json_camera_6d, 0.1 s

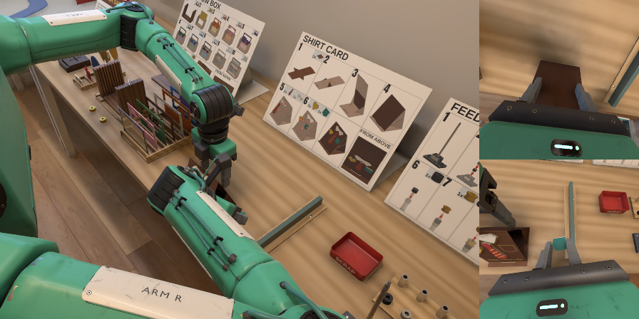R -9 123 813, 51 32 80, 74 31 -59, 28. L -61 35 929, -2 73 69, 67 52 -54, 70. Base. Camera 751, 1 -73 -68
{"right": {"position": [-0.009, 0.123, 0.813], "rotation": [0.440, -0.894, 0.083, 0.742, 0.310, -0.595], "gripper": 0.028}, "left": {"position": [-0.061, 0.035, 0.929], "rotation": [0.745, -0.449, 0.494, 0.667, 0.518, -0.535], "gripper": 0.070}, "base": [0.000, 0.000, 0.000]}

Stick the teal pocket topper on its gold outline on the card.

{"right": {"position": [-0.031, 0.129, 0.809], "rotation": [0.179, -0.972, 0.154, 0.812, 0.057, -0.581], "gripper": 0.026}, "left": {"position": [-0.061, 0.035, 0.929], "rotation": [0.745, -0.449, 0.494, 0.667, 0.518, -0.535], "gripper": 0.070}, "base": [0.000, 0.000, 0.000]}
